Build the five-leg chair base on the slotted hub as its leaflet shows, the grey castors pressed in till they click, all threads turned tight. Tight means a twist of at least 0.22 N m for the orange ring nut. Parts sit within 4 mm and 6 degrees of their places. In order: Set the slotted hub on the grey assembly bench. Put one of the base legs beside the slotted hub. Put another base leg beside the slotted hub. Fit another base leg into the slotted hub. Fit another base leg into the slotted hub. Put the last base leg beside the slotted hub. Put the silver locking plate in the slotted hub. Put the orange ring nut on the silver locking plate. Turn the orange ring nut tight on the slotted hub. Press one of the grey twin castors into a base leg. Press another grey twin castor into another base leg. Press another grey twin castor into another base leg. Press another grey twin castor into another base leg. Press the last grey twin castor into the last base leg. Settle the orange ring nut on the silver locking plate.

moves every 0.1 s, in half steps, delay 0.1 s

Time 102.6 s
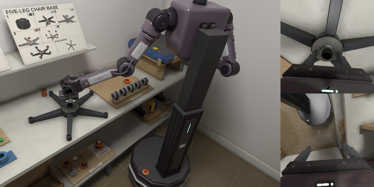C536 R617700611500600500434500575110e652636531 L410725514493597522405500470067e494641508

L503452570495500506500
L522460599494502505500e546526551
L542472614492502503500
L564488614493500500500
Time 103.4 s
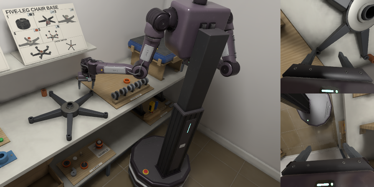C536 R617700611500600500434500575110e652636531 L431717555491599513404495471078e516650521

L597514595496500495500
L596516593495500496500
L599516593495500496500
L597516592496500495500
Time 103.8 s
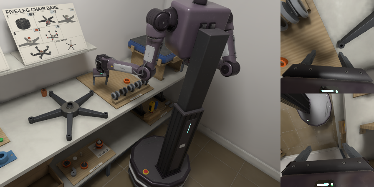C536 R617700611500600500434500575110e652636531 L452720576494599509404497471078e525651519

L599516593496500495500
L597516592495500496500
L599518593495500496500
L599520593496500495500
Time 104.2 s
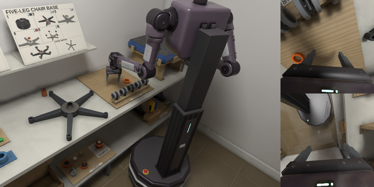C536 R617700611500600500434500575110e652636531 L474724597497600505405499470078e525651521

L593520590496500495500
L582518578496500498500
L568518564496500498500
L547512542
